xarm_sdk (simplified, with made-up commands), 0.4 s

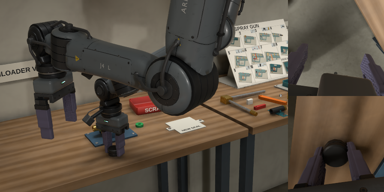R 433 -177 871, -1 0 -100, 97 -26 -1, 38. L 440 90 1072, 0 0 -100, 0 -100 0, 94. Base. Camera -50 794 1421, 34 -88 -33, -94 -34 -5
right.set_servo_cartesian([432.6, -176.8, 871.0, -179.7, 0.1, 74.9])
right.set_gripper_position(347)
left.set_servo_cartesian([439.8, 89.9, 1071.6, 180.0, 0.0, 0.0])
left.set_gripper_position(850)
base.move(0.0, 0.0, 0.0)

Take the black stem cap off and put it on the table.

right.set_servo_cartesian([433.1, -177.3, 863.4, -179.9, 0.0, 74.8])
right.set_gripper_position(528)
left.set_servo_cartesian([439.8, 90.0, 1071.6, 180.0, 0.0, 0.0])
